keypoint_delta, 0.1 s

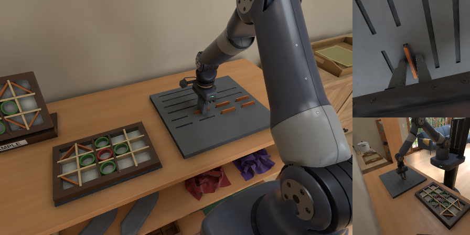R 110 569 663, 0 100 1, -40 -1 91, 22. Base. Camera 605, 0 68 73, 100 0 0

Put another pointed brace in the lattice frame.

R501500500490499520508500480 B500500500
